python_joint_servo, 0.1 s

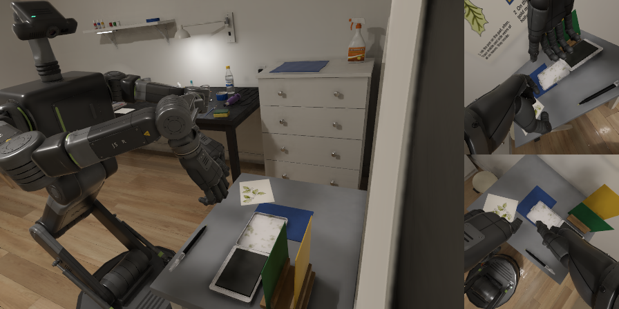R joints 91 17 -75 54 89 -90 31, 577 -83 174, -57 13 -81, 82 20 -54, 0, tips 65 96 80, 23 81 105, 5 84 111, -13 79 106, -32 69 91. L joints 79 18 -74 93 42 -89 69, 553 15 134, -1 0 -100, -100 0 1, 27, tips 16 -17 107, 16 -75 108, 6 -43 74, -10 -40 66, -22 -39 60. Torso joints 267. Base. Camera 967 -565 562, -45 77 -45, 89 44 -12
right.servo_j([1.592, 0.303, -1.314, 0.945, 1.557, -1.576, 0.546])
right.gripper.move(0.000)
right.move_thumb(0.065, 0.096, 0.080)
right.move_index(0.023, 0.081, 0.105)
right.move_middle(0.005, 0.084, 0.111)
right.move_ring(-0.013, 0.079, 0.106)
right.move_little(-0.032, 0.069, 0.091)
left.servo_j([1.387, 0.315, -1.296, 1.627, 0.737, -1.554, 1.198])
left.gripper.move(0.027)
left.move_thumb(0.016, -0.017, 0.107)
left.move_index(0.016, -0.075, 0.108)
left.move_middle(0.006, -0.043, 0.074)
left.move_ring(-0.010, -0.040, 0.066)
left.move_little(-0.022, -0.039, 0.060)
torso.move(0.267)
base.move(0.000, 0.000, 0.000)

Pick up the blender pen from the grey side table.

right.servo_j([1.591, 0.303, -1.314, 0.945, 1.557, -1.575, 0.546])
right.move_index(0.023, 0.080, 0.105)
right.move_middle(0.004, 0.084, 0.111)
right.move_ring(-0.013, 0.078, 0.106)
left.servo_j([1.331, 0.208, -1.360, 1.542, 0.654, -1.507, 1.262])
left.gripper.move(0.014)
left.move_thumb(0.018, -0.028, 0.106)
left.move_index(0.017, -0.070, 0.108)
left.move_middle(0.006, -0.044, 0.075)
left.move_ring(-0.010, -0.040, 0.067)
left.move_little(-0.021, -0.039, 0.060)
